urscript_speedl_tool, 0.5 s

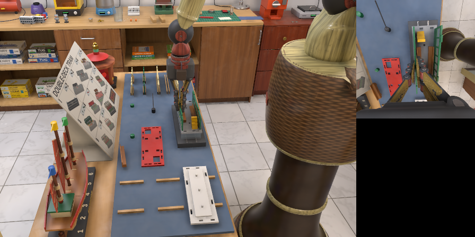R 12 610 993, 0 100 1, 100 0 10, 3. Base. Camera 711, 1 56 83, 100 -1 0

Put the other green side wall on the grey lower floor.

speedl(in_tool([0.000, 0.000, 0.002, 0.00, 0.00, 0.00]), a=5)
rq_move(221)
set_base([0.000, 0.000, 0.000])
